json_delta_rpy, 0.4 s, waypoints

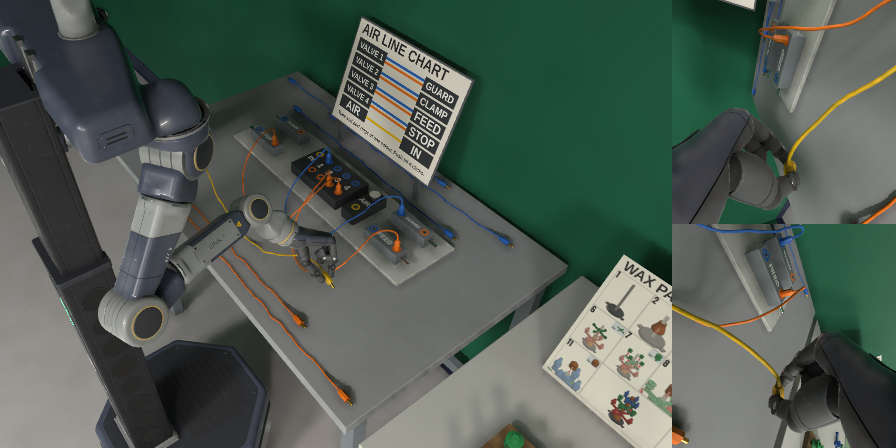R 305 -335 974, 0 -54 -84, 100 2 -1, 2, tips 16 36 123, 16 60 125, 6 45 62, -11 43 56, -22 42 51. L 298 299 965, 0 61 -79, -100 4 4, 2, tips 16 -35 124, 16 -59 125, 6 -45 62, -10 -43 55, -22 -43 50. Base. Camera -221 -1030 1980, 45 56 -70, 79 -61 1

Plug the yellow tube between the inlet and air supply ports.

{"right": {"position": {"x": 52.7, "y": 42.5, "z": 38.4}, "rotation": {"roll": 15.2, "pitch": -2.3, "yaw": -2.0}, "grip": 0.00, "thumb": {"thumb_x": 1.8, "thumb_y": 16.2, "thumb_z": -6.1}, "index": {"index_x": 2.5, "index_y": -16.5, "index_z": -6.9}, "middle": {"middle_x": -0.1, "middle_y": -0.7, "middle_z": 0.7}, "ring": {"ring_x": 0.3, "ring_y": 0.0, "ring_z": -0.2}, "little": {"little_x": 0.7, "little_y": -1.0, "little_z": 0.8}}, "left": {"position": {"x": 48.5, "y": -34.7, "z": 44.5}, "rotation": {"roll": -14.8, "pitch": 1.6, "yaw": -2.2}, "grip": 0.00, "thumb": {"thumb_x": 0.0, "thumb_y": -13.2, "thumb_z": -5.1}, "index": {"index_x": 1.9, "index_y": 12.8, "index_z": -4.7}, "middle": {"middle_x": 0.0, "middle_y": 0.0, "middle_z": 0.9}, "ring": {"ring_x": -0.3, "ring_y": -0.3, "ring_z": 0.4}, "little": {"little_x": 0.4, "little_y": 0.5, "little_z": 0.0}}, "base": {"forward": 0.4, "left": 0.2, "turn_left": 0.0}}
